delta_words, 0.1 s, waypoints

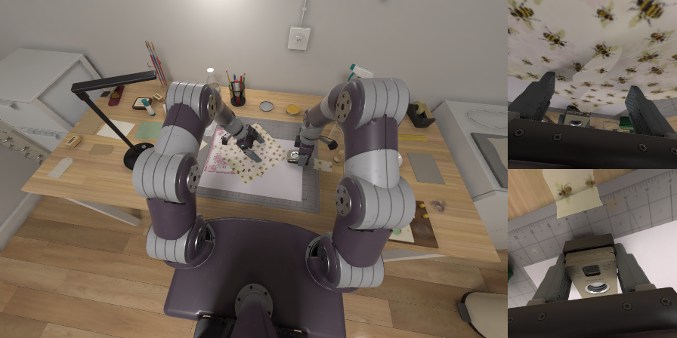R 207 650 429, 5 100 -2, -29 0 -96, 56. L 25 662 476, 59 80 -8, 15 -1 99, 94. Base. Camera 684, 0 87 50, 100 0 0

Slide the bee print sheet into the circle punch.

R away 1 close 10 L down 4 tipaway 0 open 1 B500500500
